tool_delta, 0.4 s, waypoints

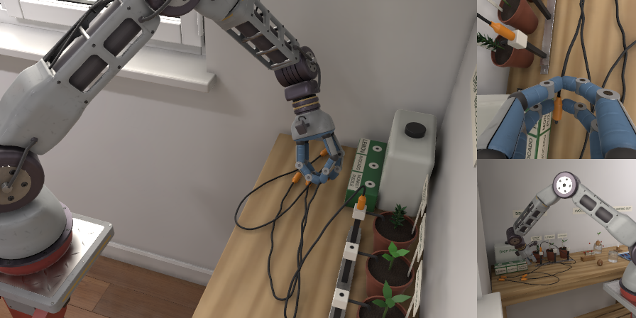R 193 717 813, 27 78 -57, -88 43 17, 0, tips 18 3 143, 18 12 143, -18 13 145, -18 -10 145. Base. Camera 809, 0 63 77, 100 0 0

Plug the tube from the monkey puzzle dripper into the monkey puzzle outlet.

R496477483541521459500t500533469i500452459m500445451r500551451 B500500500
